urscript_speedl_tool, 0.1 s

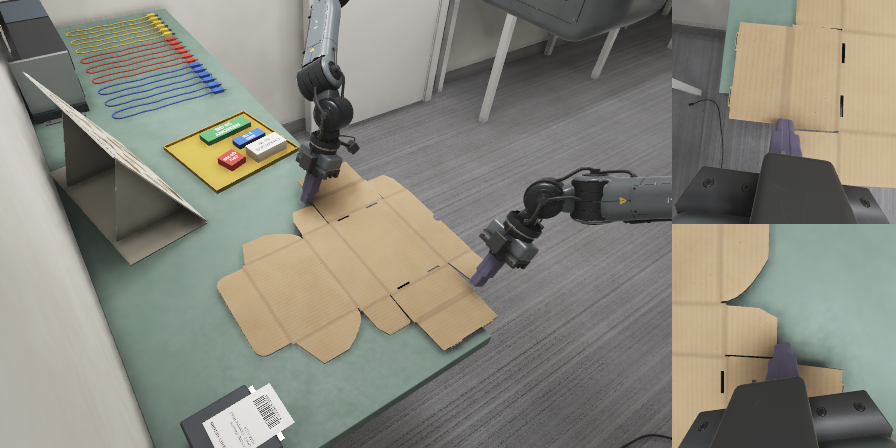R -43 762 862, -26 93 -26, -71 0 71, 0. L 313 763 624, -44 87 -24, -47 0 88, 0. Base. Camera 1622, 2 70 71, 100 -3 0

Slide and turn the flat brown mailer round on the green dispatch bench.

speedl(in_tool([-0.022, 0.003, 0.046, 0.00, 0.00, 0.00]), a=5) # right
rq_move(255) # right
speedl(in_tool([-0.023, 0.002, 0.046, 0.00, 0.00, 0.00]), a=5) # left
rq_move(254) # left
set_base([0.000, 0.000, 0.00])
